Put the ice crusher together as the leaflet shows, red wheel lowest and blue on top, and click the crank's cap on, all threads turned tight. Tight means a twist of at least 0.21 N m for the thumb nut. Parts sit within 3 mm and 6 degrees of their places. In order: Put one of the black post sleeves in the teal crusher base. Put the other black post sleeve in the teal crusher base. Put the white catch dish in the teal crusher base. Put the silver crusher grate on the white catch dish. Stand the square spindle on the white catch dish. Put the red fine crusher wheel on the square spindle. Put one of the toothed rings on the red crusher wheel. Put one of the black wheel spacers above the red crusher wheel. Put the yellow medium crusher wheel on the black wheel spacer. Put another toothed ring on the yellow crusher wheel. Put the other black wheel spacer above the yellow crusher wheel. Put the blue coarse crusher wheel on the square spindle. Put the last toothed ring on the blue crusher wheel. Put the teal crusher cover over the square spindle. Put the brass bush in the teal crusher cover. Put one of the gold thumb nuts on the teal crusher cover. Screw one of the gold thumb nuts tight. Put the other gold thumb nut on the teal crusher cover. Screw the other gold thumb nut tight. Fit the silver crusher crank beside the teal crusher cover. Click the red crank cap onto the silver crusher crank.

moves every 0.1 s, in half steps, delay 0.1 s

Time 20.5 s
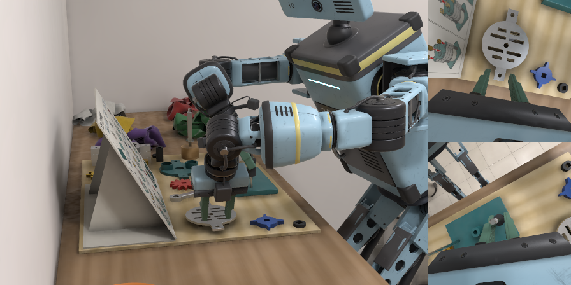C515 R527625628549587498493501400020e503576707 L502631563492591541598500520040e583577547

R500526500e501516502
R500514500500500500511e500508500
R500504500
R500504500
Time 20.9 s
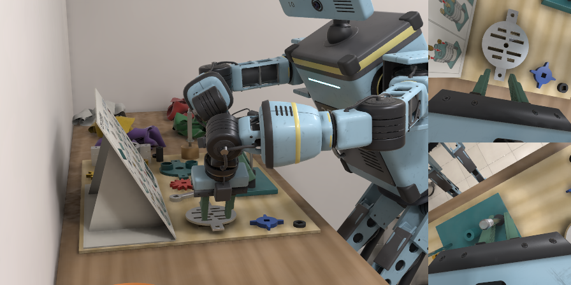C515 R527631628549587497493501400022e503579707 L502631563491591541598500520040e583577547

hold
hold
hold
R503464500
R503426500
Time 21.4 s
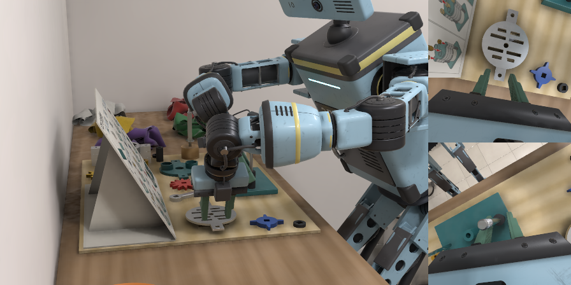C515 R527631628549587497493501400031e503579707 L502631563492591541598500520040e583577547

R500394500e500442500
R500380503500500500508e502434496
R491388512e501442504
R481412524499498498500e497456520
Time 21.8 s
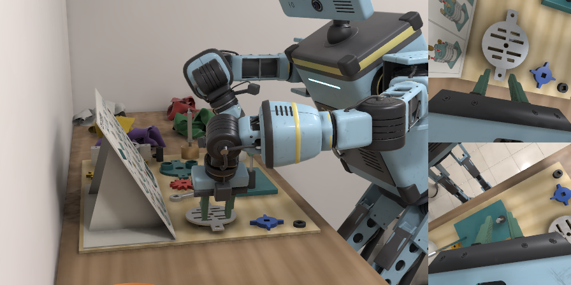C515 R526611628549587497493501400031e503568707 L502631563492591541598500520040e583577547

R459448546499494498500e490474533
R442484566502492499500e483496550
R427516583502492499500e478512567
R419532591500490500500
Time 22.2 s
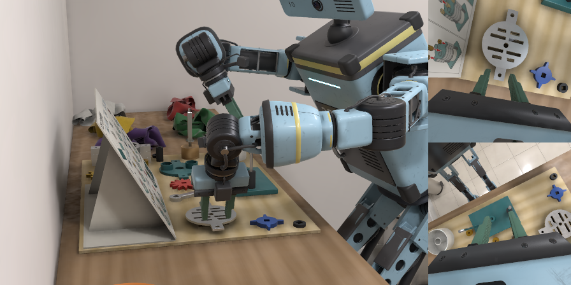C515 R518598637549587499496501400039e501563714 L502631563492591541598500520040e583577547

R417540595500490500500
R415542597500490500500
R415538597501490502500
R415538597501490502500e494508555
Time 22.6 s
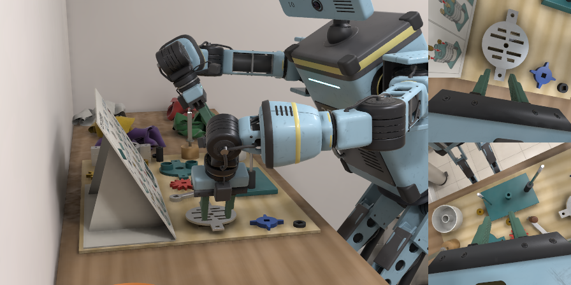C515 R500606658550587502503500400039e496568730 L502631563491591541598500520040e583577547

R417540595500490500500e497490550
R417538595500490500500e500496543
R415538594501490502500e500502530
R415542594501490502500e500498520
